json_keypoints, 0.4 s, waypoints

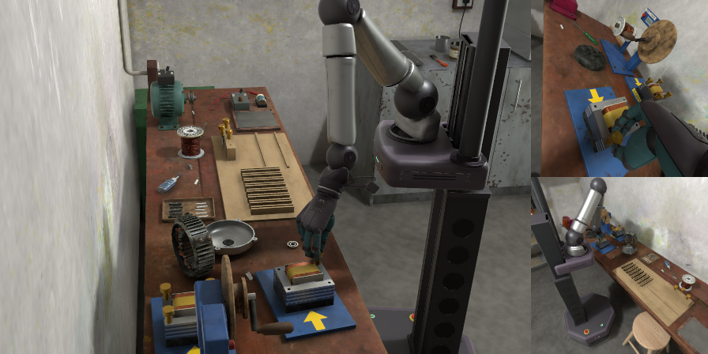R 312 334 110, 0 1 -100, 54 84 1, 14, tips 11 31 123, 23 59 125, 5 59 125, -10 43 56, -22 42 51. Base. Camera 387 1650 994, 4 -89 -46, -100 -5 2
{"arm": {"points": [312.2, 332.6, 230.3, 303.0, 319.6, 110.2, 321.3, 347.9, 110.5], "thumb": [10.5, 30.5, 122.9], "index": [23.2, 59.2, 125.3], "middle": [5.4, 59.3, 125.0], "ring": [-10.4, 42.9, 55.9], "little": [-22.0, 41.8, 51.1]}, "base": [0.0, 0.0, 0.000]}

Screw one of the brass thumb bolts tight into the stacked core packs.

{"arm": {"points": [312.1, 332.2, 230.5, 304.3, 326.0, 110.5, 319.4, 339.2, 110.6], "thumb": [21.7, 64.7, 107.7], "index": [20.0, 39.5, 116.5], "middle": [4.7, 41.8, 115.2], "ring": [-10.2, 42.6, 55.9], "little": [-21.3, 40.9, 51.7]}, "base": [-0.1, -0.1, 0.000]}
